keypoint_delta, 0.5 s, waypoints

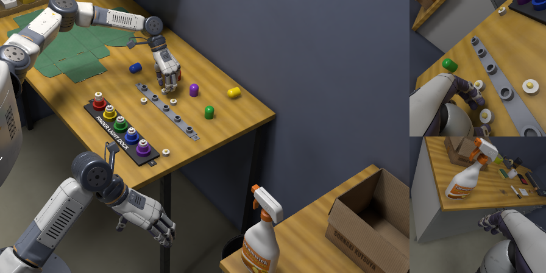R -82 1087 833, 0 100 0, 99 0 -12, 96, tips 15 -12 123, 21 106 124, 4 106 125, -13 107 122, -28 104 102. L -80 1360 1709, 0 100 0, -62 0 78, 30, tips 15 -24 124, 24 -69 126, 6 -69 125, -10 -41 66, -21 -39 59. Base. Camera 1393, 3 69 73, 100 -5 0

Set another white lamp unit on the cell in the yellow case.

R500500500 L500517500516500480484500520t500495500i500510500m500510500r500500500l500500499 B500500500
